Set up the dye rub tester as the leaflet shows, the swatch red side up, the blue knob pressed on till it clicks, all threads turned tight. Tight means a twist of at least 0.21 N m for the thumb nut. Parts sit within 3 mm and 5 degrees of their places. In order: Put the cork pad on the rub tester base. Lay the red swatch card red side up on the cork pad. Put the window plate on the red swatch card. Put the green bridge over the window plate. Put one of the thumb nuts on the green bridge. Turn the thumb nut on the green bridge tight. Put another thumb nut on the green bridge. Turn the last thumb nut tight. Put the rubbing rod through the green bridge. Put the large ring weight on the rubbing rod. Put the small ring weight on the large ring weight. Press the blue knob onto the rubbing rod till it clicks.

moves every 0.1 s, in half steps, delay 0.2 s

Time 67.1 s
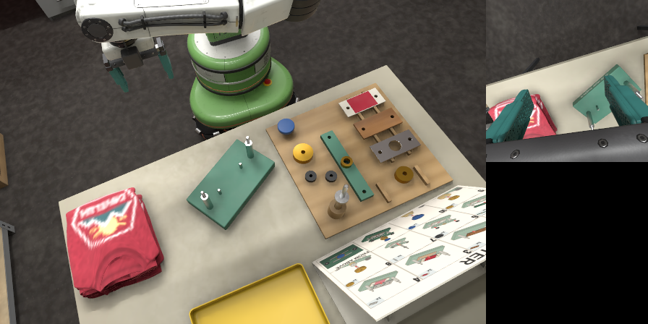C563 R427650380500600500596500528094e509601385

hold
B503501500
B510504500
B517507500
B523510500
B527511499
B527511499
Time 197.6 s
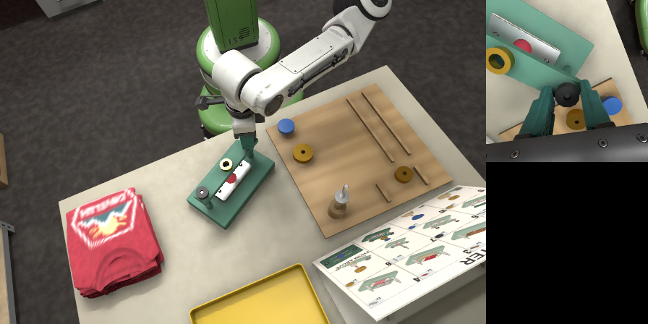C563 R480686360500600500495500600036e546635409

hold
hold
R500498500
R500498500500524500500e507482491
R500498500500566500500
R500498500500596500500
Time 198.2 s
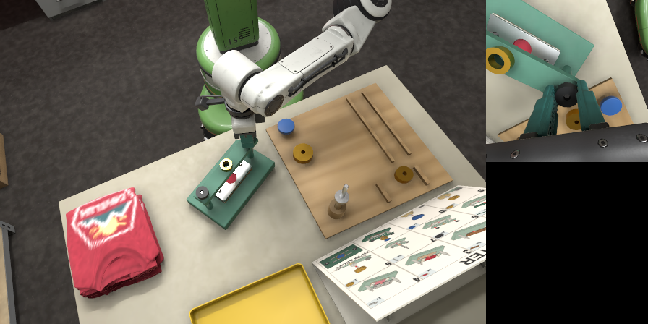C563 R480686360500600500495500600028e546635409

R500498500500606500500e519450470
R500498500500608500500
R500498500498606501500e514450474
R500498500498606501500
R500498500500606500500
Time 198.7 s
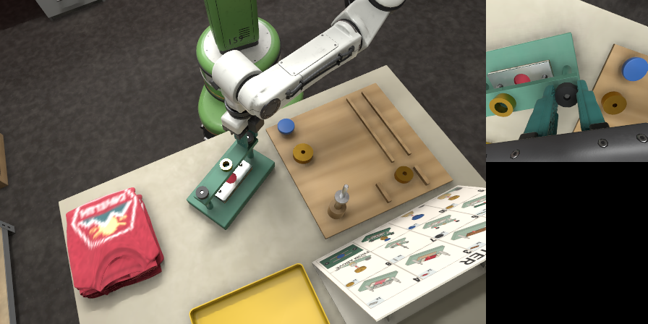C563 R480686360500600501570500571028e551624403

R500498500500606500500e506456476
R500498500500606500500
R500498500500608500500e502456478
R500498500500608500500
R500498500500606500500e499460481
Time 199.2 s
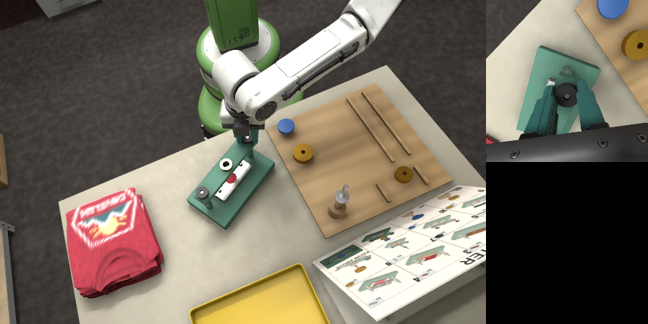C563 R480686360500600500598500480028e552612396

R500498500500606500500
R500498500500606500500
R498498501500606500500e496464482
R498498501500606500500
R498498501500608500500
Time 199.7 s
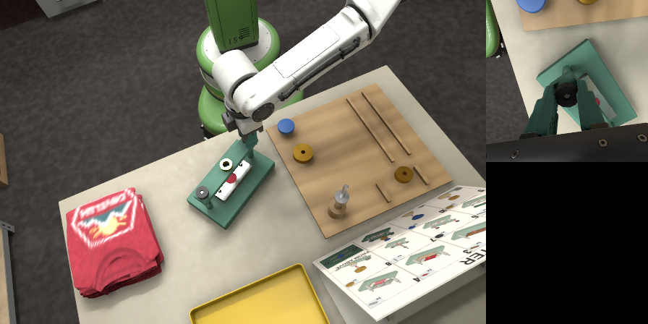C563 R480686360500600500545500411028e552602391

R500498500501608502500e494466485
R500498500501606502500
R500500500500606500500
R498500501500606500500e491474486
R498500501500606500500
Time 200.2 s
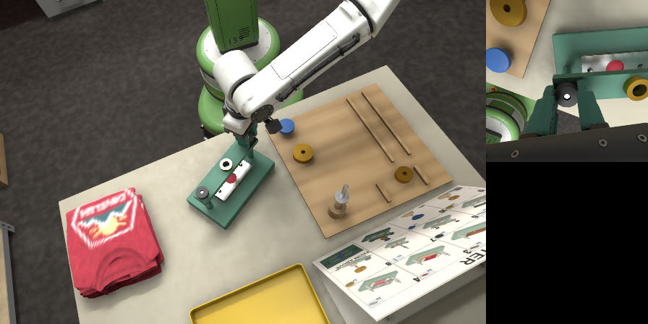C563 R480686360500600500441500419028e550593387

R498500501500608500500
R501500502500608500500e492478490
R501500502500606500500
R501500502500582500500e493482492
R498498501500540500500
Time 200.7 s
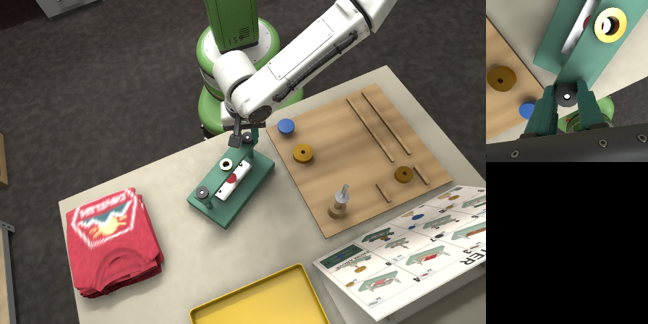C563 R480686360500600500400500507028e548587384

hold
hold
R501498502500500500510
R501498502500500500508
hold
hold
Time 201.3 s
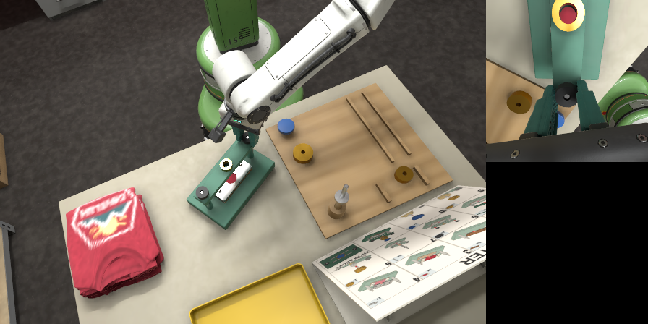C563 R480686360500600500410500543028e547584383

R499500498500492500500
R499500498500458500500
R500500500500420500500e507512506
R501500502500402500500
R500500500500398500500
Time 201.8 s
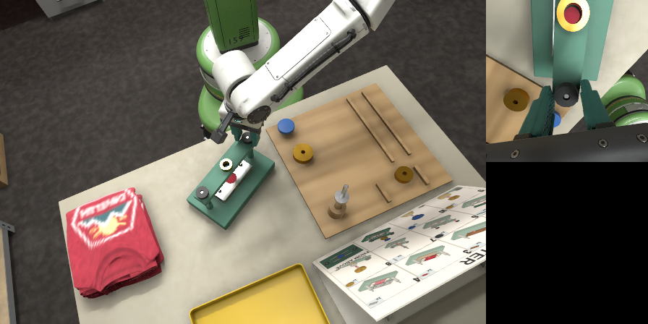C563 R480686360500600500407500537036e547586383

R500498500500398500500
R500498500500400500500e509522512
R500500500499400498500
R500500500499406498500e505520509
R500500500500440500500
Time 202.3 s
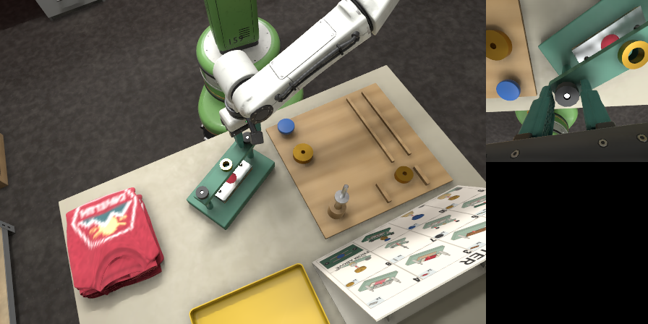C563 R480686360500600500419500442036e550591386

hold
hold
hold
R498498501500500500482
hold
hold
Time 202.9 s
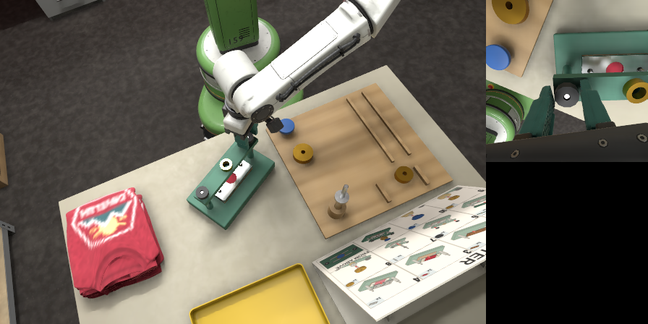C563 R480686360500600500453500412036e551594388

R501500502
hold
hold
R500500500500516500500
R500500500500542500500
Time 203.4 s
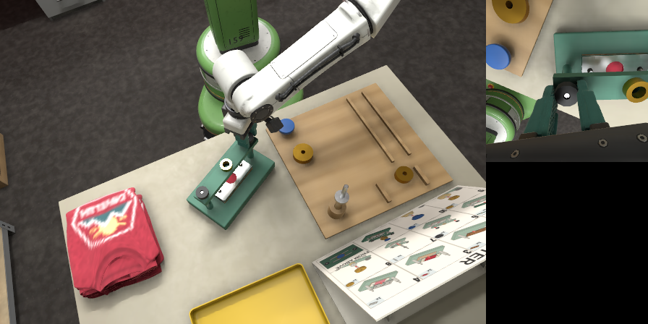C563 R480686360500600500453500412029e550594388

R500500500500554500500e495482491
R500500500500550500500
R500500500500544500500
R500500500500540500500
R500500500500540500500
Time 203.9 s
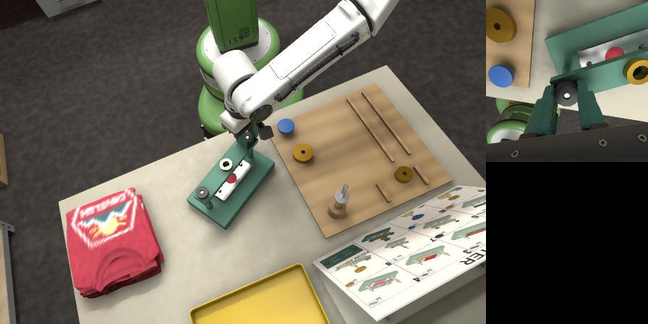C563 R480686360500600500426500433028e550592386

R500500500500540500500
R500500500500536500500
R500500500500524500500e496492495
R500500500500516500500
R500500500500516500500
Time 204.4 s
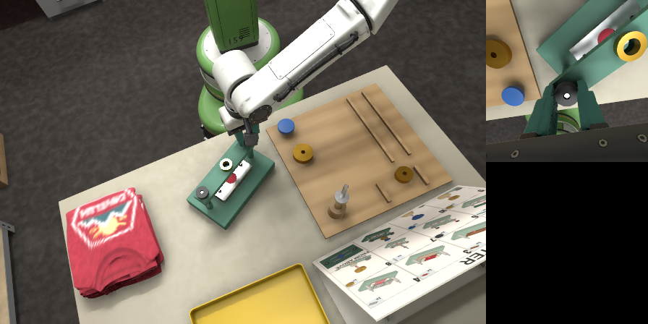C563 R480686360500600500407500463028e549590385

R500500500500516500500
R500500500500494500500
hold
hold
hold
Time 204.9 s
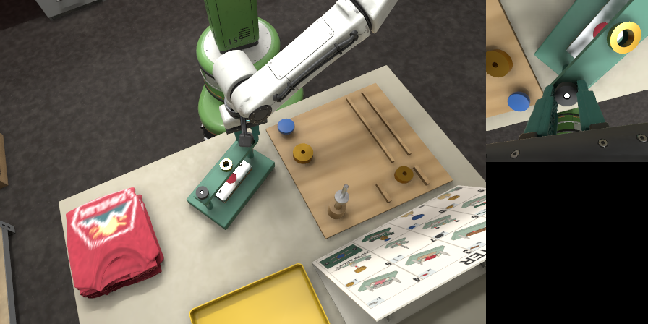C563 R480686360500600500404500471029e549589385

hold
R500500500500506500500
R500500500500514500500
hold
R500500500500506500500
R500500500500504500500
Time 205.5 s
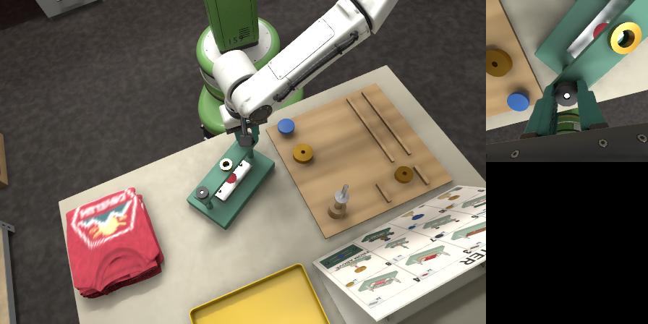C563 R480686360500600501404500473028e549589385

hold
R500500500500502500511
hold
hold
hold
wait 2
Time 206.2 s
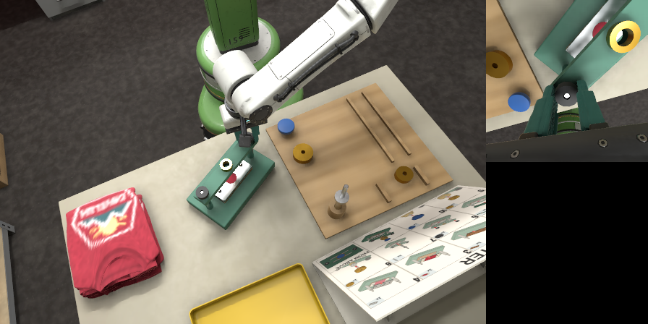C563 R480686360500600501403500475033e549589385

R498496501
R500484500
R500476500
R501482502
hold
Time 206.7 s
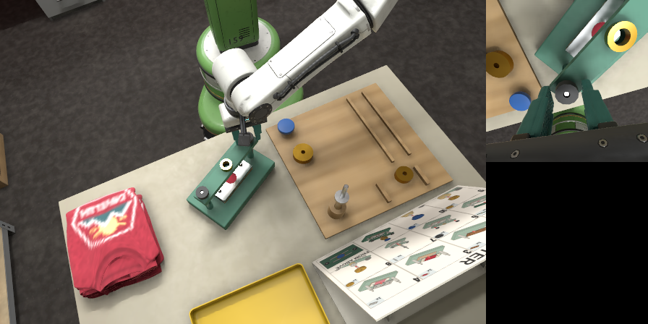C563 R480685360500600501403500475039e549588385

R500498500
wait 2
Re508522510
Re517550524
Re518568532
Re514572533
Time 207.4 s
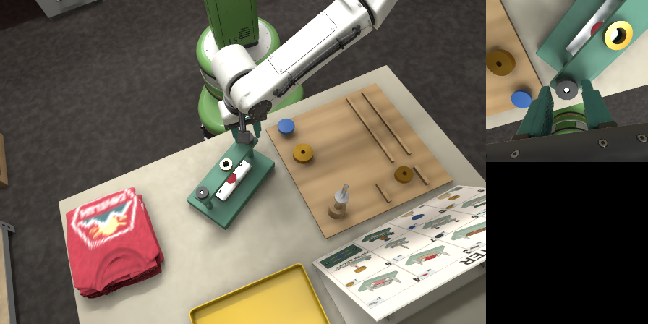C563 R480683360500600501403500475039e550589386

Re508572533
Re504572533
Re499568532
Re493572534
Re491566533
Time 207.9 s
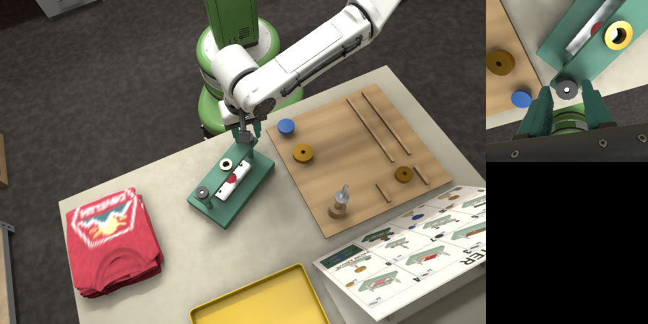C563 R480683360500600501403500475039e553608395

Re492542520
hold
hold
hold
R515484488
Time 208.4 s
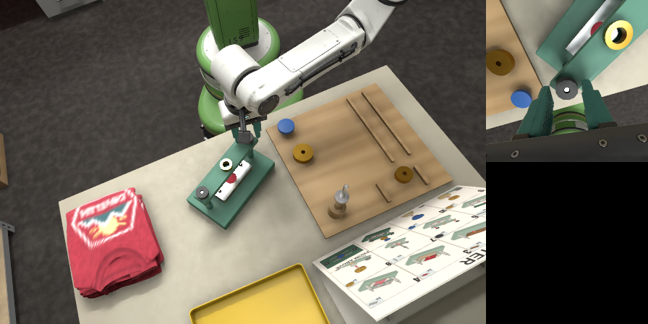C563 R480683360500600501403500475039e552621401

R532468476500496500500
R555462458500490500500
R574464445500486500500
R583468437500482500500
R585472435500482500500
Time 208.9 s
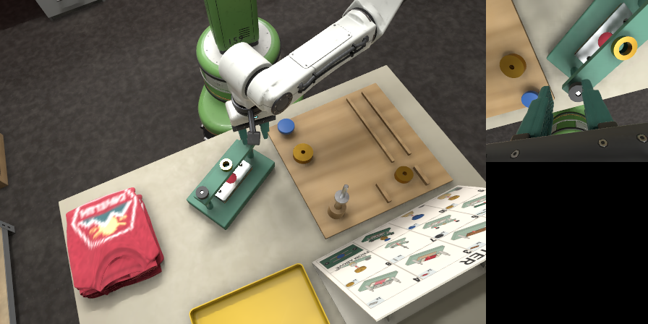C563 R487677355500600501404500472039e554617402

R587474434500482500500
R587476434497482499500
R587478434497482499500
R585482435500482500500
R582488438500482500500
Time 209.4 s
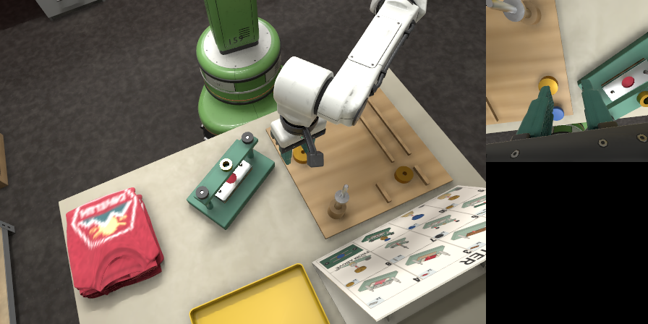C563 R510670337500600500410500456039e559610403

R573494443499484498500
R555502458497490499500
R535510472e494492489
R517508487
R505502496
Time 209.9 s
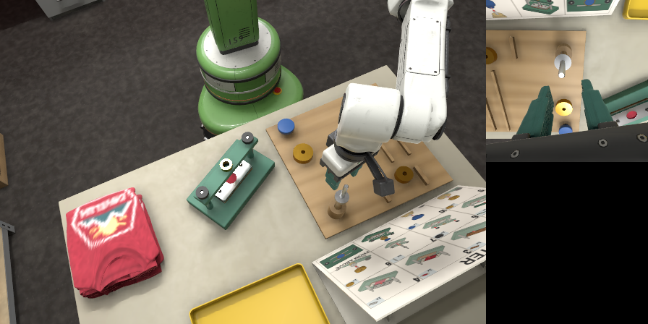C563 R530667322500600500417500444039e558606400

hold
hold
R500524500500500500491
R500550500
R498566501
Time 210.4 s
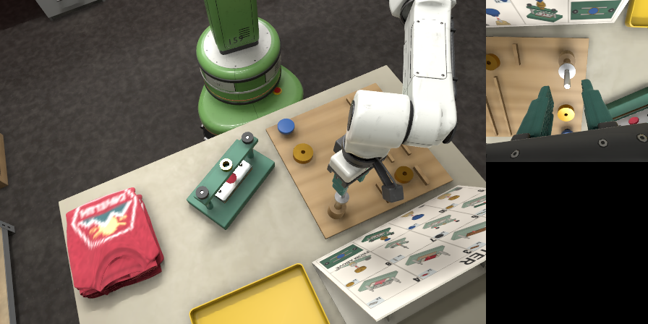C563 R533668320500600500417500444039e558605399

R498564501
R500552500
R499532498499500498500
R500514500
hold
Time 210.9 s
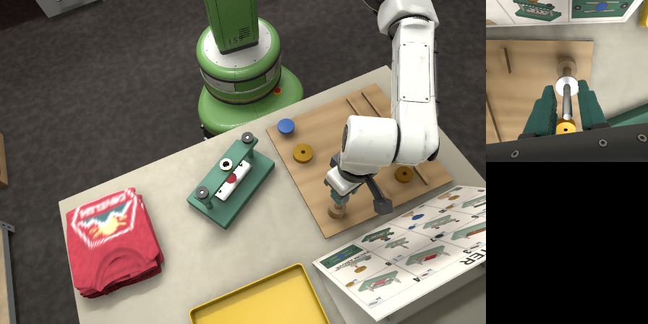C563 R533684320500600500417500444030e554613399

hold
hold
R500500500500500500470
hold
hold
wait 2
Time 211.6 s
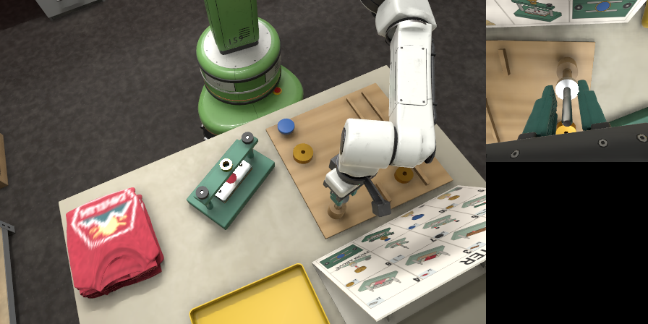C563 R533686320501600500417500444029e554613399

hold
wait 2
R500494500
R500476500
R496452501
R485432506e517464500
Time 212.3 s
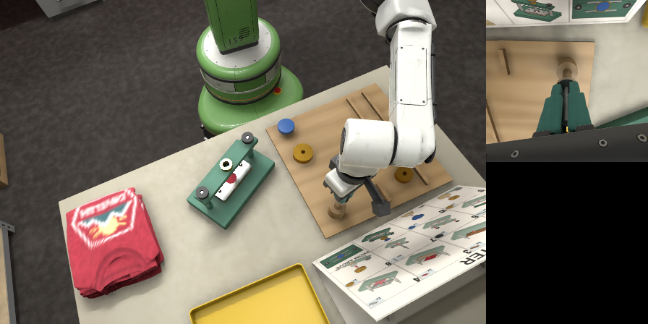C563 R533685320500600500417500444010e554613399

R470422511
R439428520
R419444528
R407458532
R407462532
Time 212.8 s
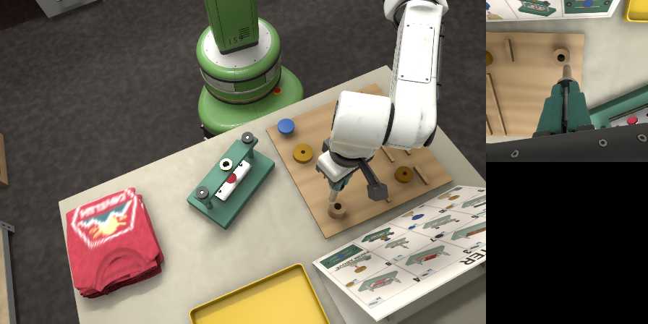C563 R526669322501600500417500444010e557606399

R405464533e485490478
R405466533e480492473
R405468533e474494471
R405470533e471492468
R405472533
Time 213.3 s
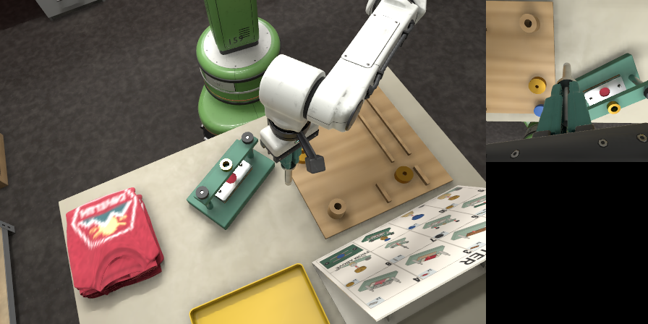C563 R503660330501600500417500444010e554605394

R405474533
R411480531
R422490526
R445504518
R469512509
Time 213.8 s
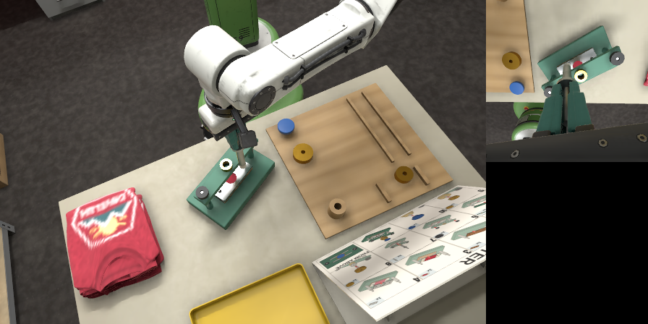C563 R478653338501600500417500444010e544604384

R487510505
hold
hold
hold
R500500500
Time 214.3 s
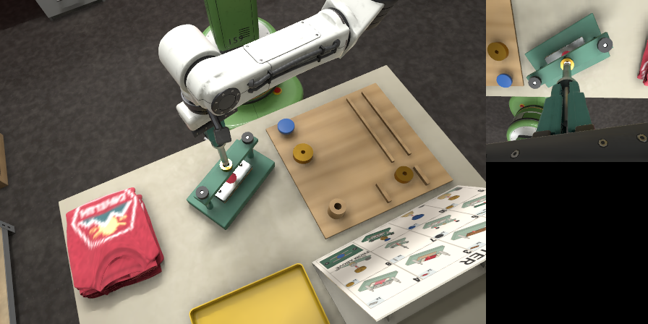C563 R467654342500600500417500444010e539606382

R500502500501500502500
R500506500
R501508502
R499510503
R500510500
R500508500
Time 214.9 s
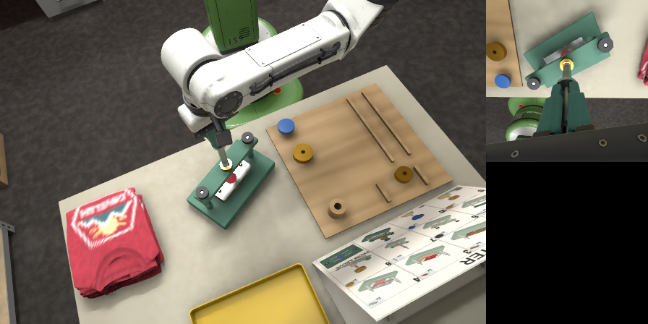C563 R467656342500600500417500444010e539607382

hold
hold
R500502500
R500518500
R500536500
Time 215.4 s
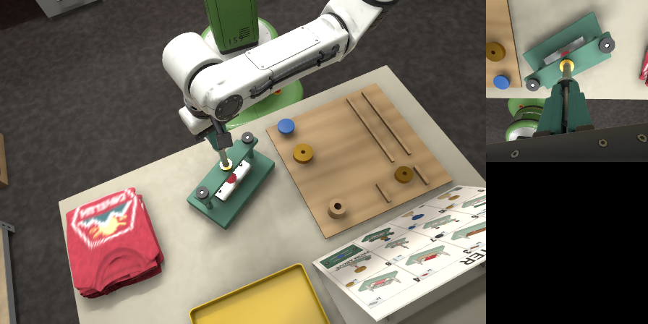C563 R467658342500600500417500444010e539608382

R500550500e498520507
R500558500e496522508
R500556500
R499550503
R499536503
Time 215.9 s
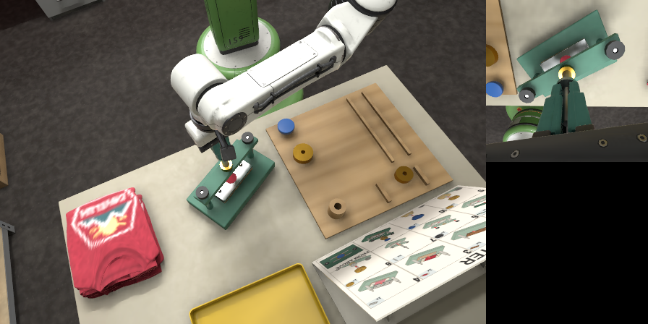C563 R467670342500600500417500444010e538612384

R500522500
R500508500
hold
hold
R500500500500500500540
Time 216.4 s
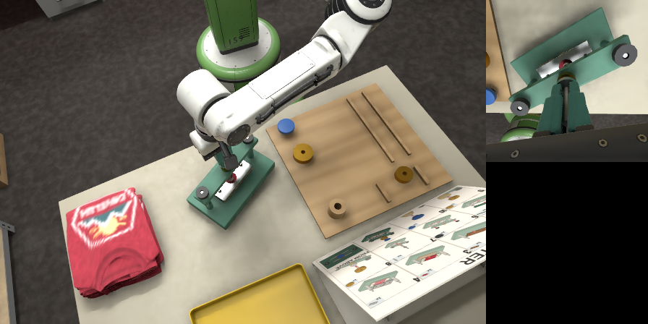C563 R467678342500600500417500444010e537617386

R500500500500500500540
R500498500500500500540
R500498500500500500540
R500498500500500500540
R501498502500500500540
R499500503500500500540
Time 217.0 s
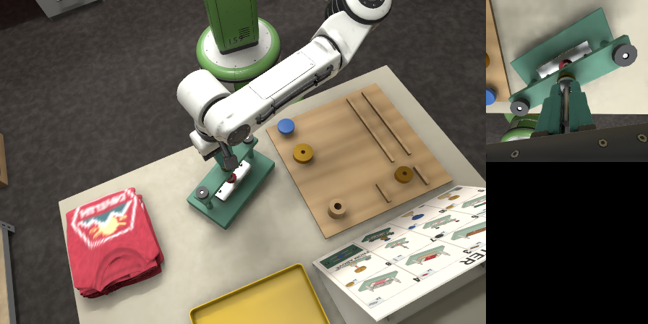C563 R467678342500600500417500444017e537617386

R500500500500500500533
hold
hold
hold
hold
